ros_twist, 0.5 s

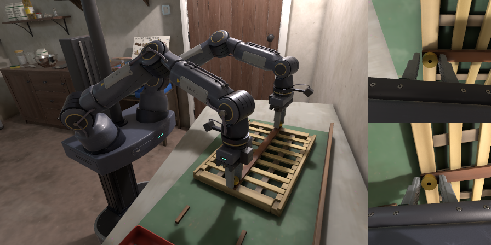R 603 -99 61, 0 0 -100, 10 100 0, 34. L 620 291 61, 0 -1 -100, -12 -99 1, 34. Base. Camera 804 -559 506, -55 70 -46, 81 58 -9

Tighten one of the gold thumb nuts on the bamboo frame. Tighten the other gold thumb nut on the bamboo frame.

right_twist: {linear: {x: 0.000, y: -0.002, z: 0.000}, angular: {x: 0.00, y: -0.01, z: 1.99}}
right_gripper: {position: 0.034}
left_twist: {linear: {x: -0.001, y: -0.001, z: 0.001}, angular: {x: 0.01, y: 0.01, z: 1.99}}
left_gripper: {position: 0.034}
cmd_vel: {linear: {x: 0.000, y: 0.000}, angular: {z: 0.000}}
